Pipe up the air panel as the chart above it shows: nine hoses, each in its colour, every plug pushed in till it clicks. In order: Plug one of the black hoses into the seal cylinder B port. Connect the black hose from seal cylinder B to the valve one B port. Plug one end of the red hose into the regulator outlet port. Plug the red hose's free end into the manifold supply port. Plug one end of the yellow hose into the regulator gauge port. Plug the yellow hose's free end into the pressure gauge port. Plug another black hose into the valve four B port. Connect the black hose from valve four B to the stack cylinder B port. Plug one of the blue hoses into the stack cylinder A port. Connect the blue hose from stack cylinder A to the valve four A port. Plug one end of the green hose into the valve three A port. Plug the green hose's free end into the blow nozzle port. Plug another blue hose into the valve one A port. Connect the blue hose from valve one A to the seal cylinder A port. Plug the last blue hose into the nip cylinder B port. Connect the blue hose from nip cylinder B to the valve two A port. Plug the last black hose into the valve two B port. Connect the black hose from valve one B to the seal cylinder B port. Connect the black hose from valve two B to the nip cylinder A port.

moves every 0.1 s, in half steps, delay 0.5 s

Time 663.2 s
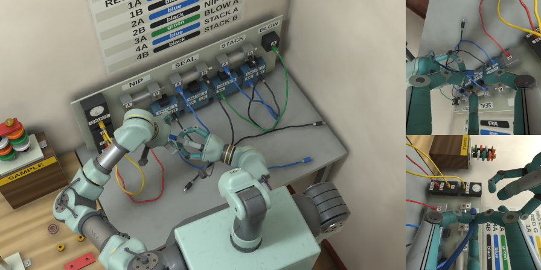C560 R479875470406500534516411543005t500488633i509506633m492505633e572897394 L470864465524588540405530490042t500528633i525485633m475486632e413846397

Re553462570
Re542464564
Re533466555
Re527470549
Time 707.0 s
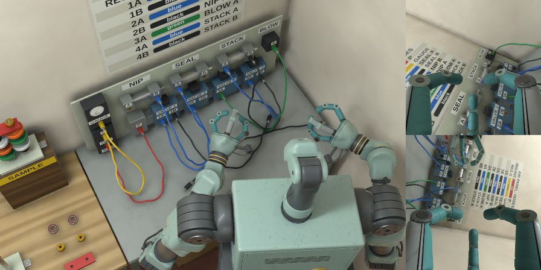C560 R581859479420500561517404523041t500471632i524514633m475514632e628894383 L524873493533480592578560485041t500529632i525485632m475486633e465892379

R502510504494504494500 L464520414486546497500e461468444
R501522510489506487500 L462542420490542505500
R503532516485508479500 L458566426491538516500
R503544522479512473500 L457592432497534526500
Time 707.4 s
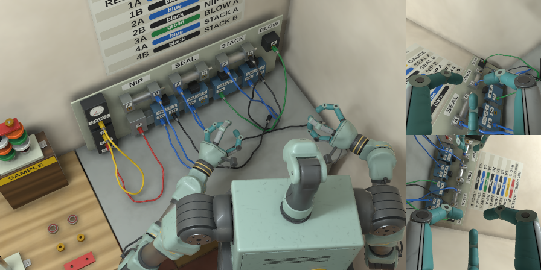C560 R580859479420500560517404523041t500471632i524514633m475514632e628894383 L519873479553485583576553462041t500529632i525485632m475486633e452886370

R505552526476516467500e508494530 L455610436498532534500
R505556528474518465500e502496538 L457618440500532538500
R505558528472518462500e498496544 L457618444498530540500
R506558530472518462500e497494550 L460606452496526540500
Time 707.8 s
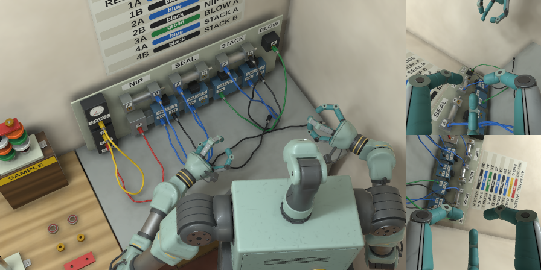C560 R581860480421504562514404525041t500471632i524514633m475514632e629894384 L514877465572490569564547439041t500529632i525485632m475486633e445881359

R506560530472518462500e495492554 L464590462494518542500
R508560530472516462500e495490558 L471568478488510543500
R508560530470514462500e493490562 L476548493486502545500
R512560531470512462500 L484530503482494547500
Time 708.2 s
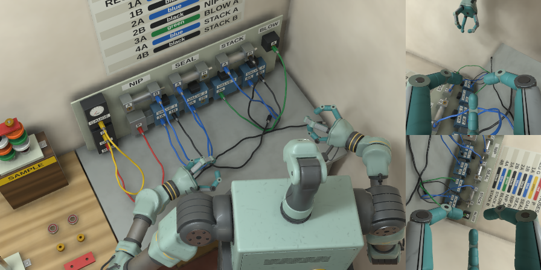C560 R581869484428524565501407536041t500471632i524514633m475514632e630894388 L507893454584504555544554428041t500529632i525485632m475486633e440876356

R514560533468512464500 L485520509481490549500
R516560533468512464500 L485514513481488549500
R516560533468510464500 L487512513484488547500
R516560533468510462500 L487512515484488547500
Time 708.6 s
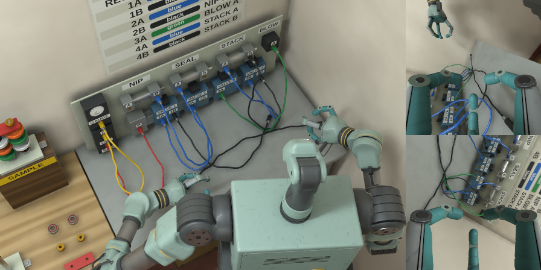C560 R582880490442548566487415550041t500471632i524514633m475514632e630893395 L501910448586524544522559423041t500529632i525485632m475486633e434872357

R516560533468508462500 L487512515482486547500
R516562533468508462500e464480568 L485514517481486549500
R516560533468508464500 L485516519481484549500
R515556529472508466500 L487516519481484549500
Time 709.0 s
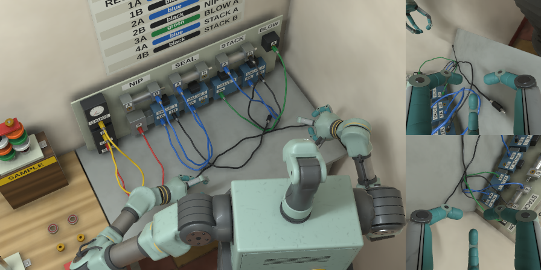C560 R584890495458569559475429565041t500471632i524514633m475514632e629890406 L498916449575551543510555417041t500529632i525485632m475486633e424862365

R515548525475508471500 L487516519481484549500
R511536519481506477500 L487516517481486549500e547546565
R509526513487504483500 L487516515481486549500
L489516515481486549500
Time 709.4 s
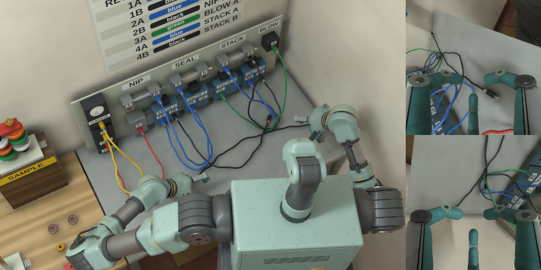C560 R587901500477585547465448578041t500471632i524514633m475514632e626887417 L495919451557572541502548412041t500529632i525485632m475486633e423861371

R504504502496502496500 L489516515482486547500
L489516515482488545500
L489514513484490541500
L491510512486492533500
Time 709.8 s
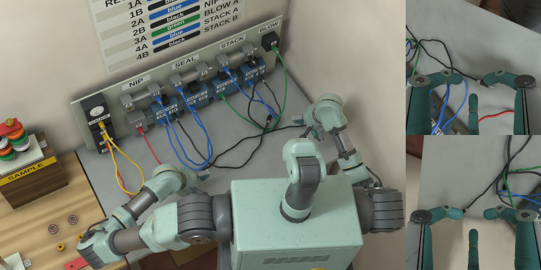C560 R590910504494594534461466586041t500471632i524514633m475514632e620884426 L492922454532588536497539408041t500529632i525485632m475486633e429868379

L496506508491494526500
hold
hold
R500498496
